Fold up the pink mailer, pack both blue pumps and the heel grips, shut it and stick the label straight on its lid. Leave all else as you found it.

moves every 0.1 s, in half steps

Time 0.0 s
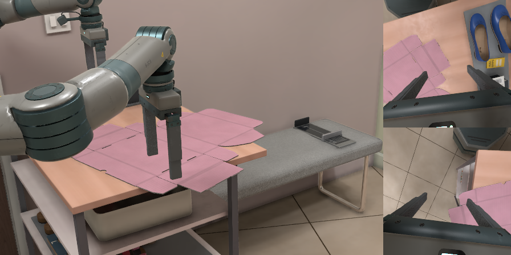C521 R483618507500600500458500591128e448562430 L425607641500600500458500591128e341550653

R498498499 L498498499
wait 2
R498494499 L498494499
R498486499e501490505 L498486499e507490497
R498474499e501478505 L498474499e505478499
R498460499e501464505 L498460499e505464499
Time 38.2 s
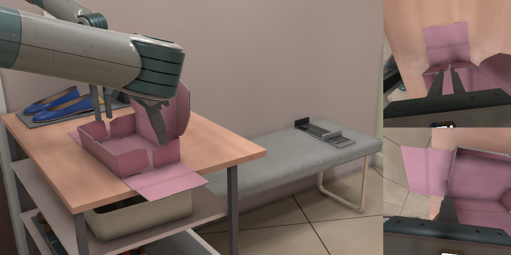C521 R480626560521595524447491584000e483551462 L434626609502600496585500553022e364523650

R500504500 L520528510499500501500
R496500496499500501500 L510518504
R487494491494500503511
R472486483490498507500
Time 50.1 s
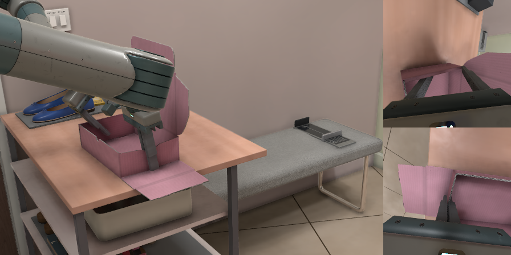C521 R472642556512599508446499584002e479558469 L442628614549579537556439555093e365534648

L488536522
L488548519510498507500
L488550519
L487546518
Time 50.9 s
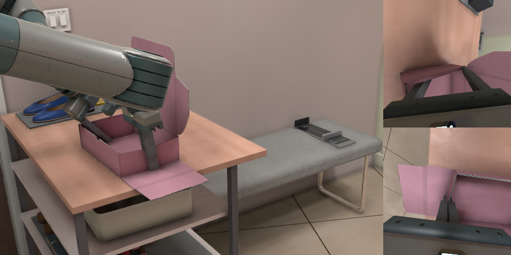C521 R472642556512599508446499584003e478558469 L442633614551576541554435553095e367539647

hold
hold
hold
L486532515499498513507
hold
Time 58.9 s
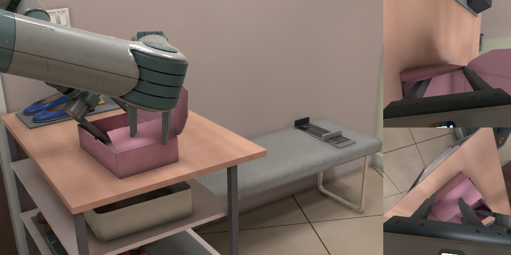C521 R470623558488594532406479528078e484553452 L442633613548576543556435552098e370539646

R492540512494506480497
R493530510489500465500
R499520504488498457495
R499512501488496454500
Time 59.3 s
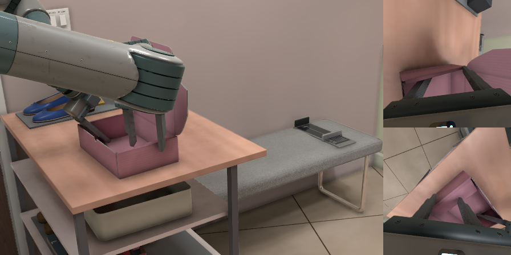C521 R469628560503596529405493530070e483554458 L442633613548576543556435552098e370539646

R503510497488494451500e494486554
R503508497490492452500e491490554
R504506498490488452500e491486554
R504500501491484454500
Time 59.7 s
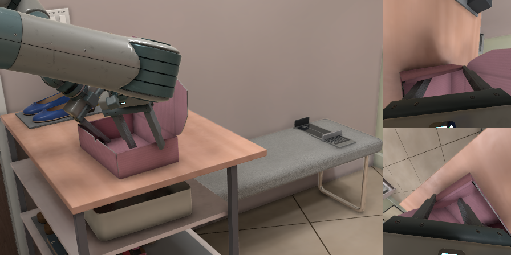C521 R469630560527593524406521527070e482553466 L442633613548576543556435552098e370539646

R504494504491478456504
R505490510490474461500
R505492513487468464504
R504494520483464468500
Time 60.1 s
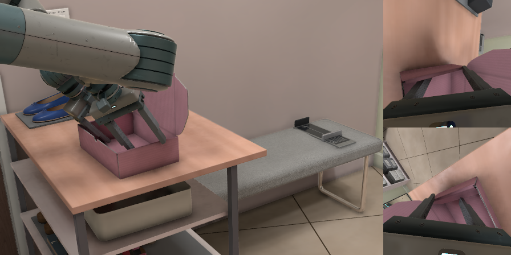C521 R470629561545586524411543513079e480550474 L442633613548576543556435552098e370539646

R508504515480464471503
R508506515479464475500
R509508517479464478504
R508510518476464478500
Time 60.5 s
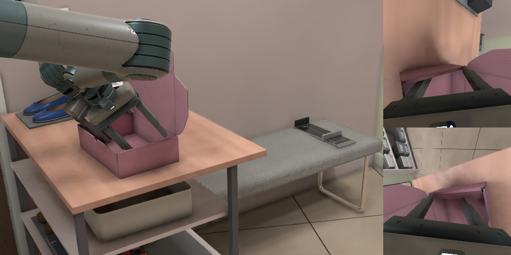C521 R470629565553581525418557489086e478547481 L442633613548576543556435552098e370539646

R513510509479468481504
R520506496484474485500e502476510
R525502479490484491500 L493516499
R526500469 L490516499
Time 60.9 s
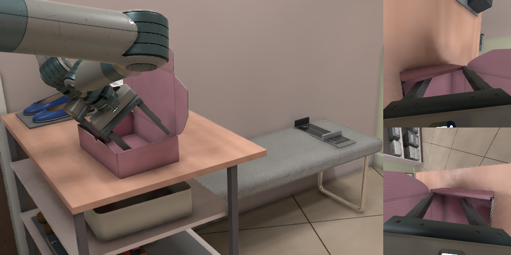C521 R473631566556578526427562471090e478543484 L442633613548576543556435552098e370539646

R527498462 L486516503
R529498456 L483516509
R533500452494500497503 L481516515
R535502450 L478516521
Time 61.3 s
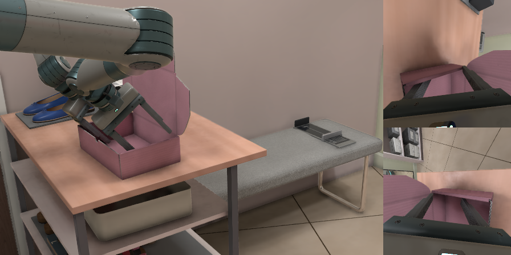C521 R474629563554579529426561472093e481542479 L442633612550576540555436553098e369539646

R536506452 L477516522
hold
hold
hold
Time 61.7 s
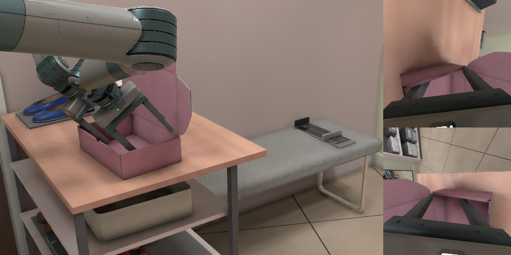C521 R474627562552579531425560473093e482541475 L442633611551577538554436554098e367539647

hold
hold
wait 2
R526516472
R521514484482498487500
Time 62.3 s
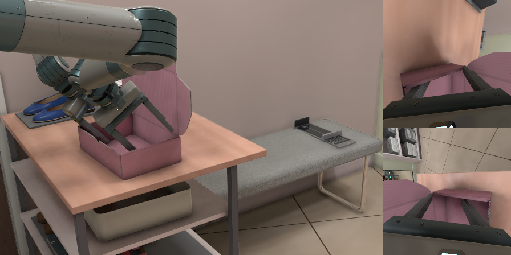C521 R475627562552579531425560474093e482541475 L442633611551577538554436555098e367539647

R510512498482496487500e486496539
R503512511484494488500e483494545
R497518521488494489500e479500549
R492520520e479506543
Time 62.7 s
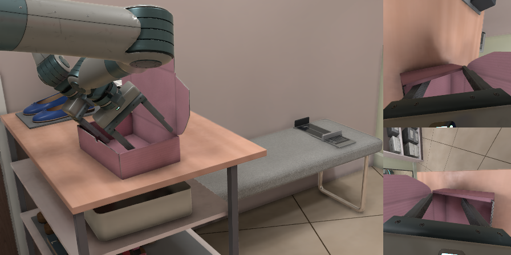C521 R474629565554579528427561469093e480541480 L441633613550577540555436554098e367539647

R500518503e491510516
R512510481e502504491
R525504464e513494474
R532502453e518492462
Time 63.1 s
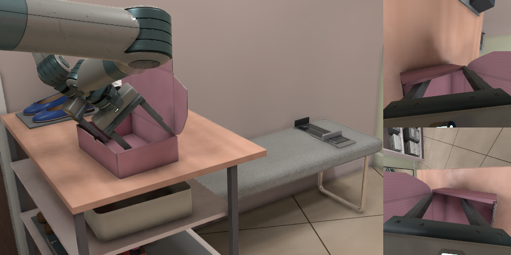C521 R473630566554579530428562469093e479542482 L441633613550577540555436553098e367538647

R539504446e518490462
R540502442
R540502445
R536500449
